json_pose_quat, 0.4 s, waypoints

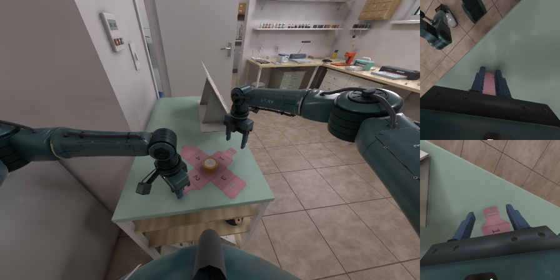R 591 -114 45, 0 -1 -100, -71 -70 1, 69. L 370 110 12, 0 0 -100, 71 70 0, 22. Base. Head 0 39. Camera 115 0 439, 78 0 -63, 0 -100 0
{"right": {"position": [0.591, -0.114, 0.045], "rotation": [0.004, 0.922, -0.386, -0.001], "gripper": 0.069}, "left": {"position": [0.370, 0.110, 0.012], "rotation": [0.002, 0.387, 0.922, -0.001], "gripper": 0.022}, "base": [0.000, 0.000, 0.000], "head": [-0.002, 0.680]}

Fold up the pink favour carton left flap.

{"right": {"position": [0.591, -0.112, 0.015], "gripper": 0.054}, "left": {"position": [0.370, 0.110, 0.010], "rotation": [0.003, 0.387, 0.922, -0.001], "gripper": 0.016}, "head": [0.000, 0.681]}
